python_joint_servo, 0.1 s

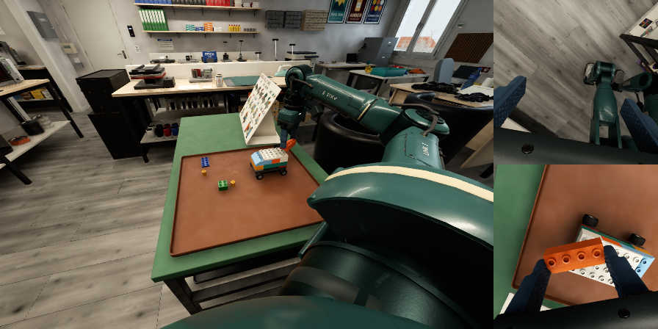R joints 84 88 -70 91 -90 104 -2, 372 -540 999, 0 0 -100, -10 100 0, 62. L joints 134 89 -109 137 109 -106 50, 271 331 1023, 1 0 -100, 1 -100 0, 110. Torso joints 355. Base. Head -44 37. Camera 92 -60 1297, 57 -55 -60, -69 -72 0
right.servo_j([1.460, 1.532, -1.213, 1.596, -1.573, 1.823, -0.034])
right.gripper.move(0.062)
left.servo_j([2.335, 1.560, -1.904, 2.384, 1.894, -1.847, 0.878])
left.gripper.move(0.110)
torso.move(0.355)
base.move(0.000, 0.000, 0.000)
head.move(-0.766, 0.649)

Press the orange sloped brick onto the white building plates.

right.servo_j([1.446, 1.518, -1.203, 1.590, -1.578, 1.817, -0.316])
right.gripper.move(0.052)
